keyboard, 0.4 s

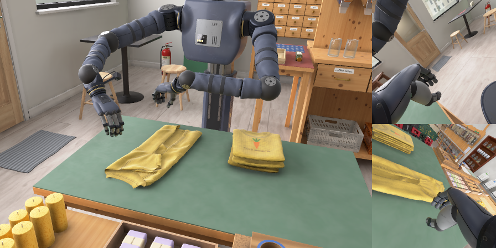R -240 501 997, 11 99 -4, 64 -10 -76, 34, tips 15 22 125, 21 71 125, 4 71 125, -12 72 122, -27 73 109. L -76 504 1292, -17 95 28, 70 31 -65, 24, tips 15 -27 125, 21 -66 125, 4 -66 125, -12 -67 122, -28 -69 109. Base. Camera 583, 1 43 91, 100 -3 0

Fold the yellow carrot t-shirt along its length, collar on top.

R> d1 L> d1 f1 s1 x1 B -11 0 -2.9
